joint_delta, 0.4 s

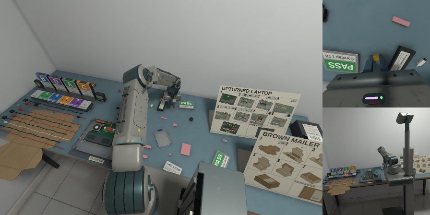R joints 71 72 -35 70 45 51 -48, 64 -633 18, 0 0 -100, 92 39 0, 17. Torso joints 606. Base. Head -74 49. Camera -56 74 815, 18 -64 -75, -96 -27 0

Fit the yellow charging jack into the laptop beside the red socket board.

R481469485534504508483494 T501 B500500500
